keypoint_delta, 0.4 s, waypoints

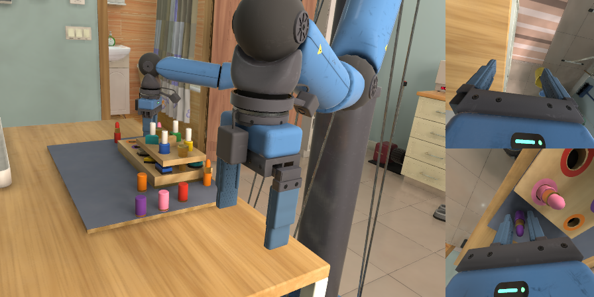R -214 368 1172, 0 100 0, -15 -1 -99, 32. L 49 224 407, 0 100 0, 53 0 -85, 94. Base. Camera 409, 2 32 95, 100 -7 0

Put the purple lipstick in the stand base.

R499500500499500485504500515 L500500500 B500500500
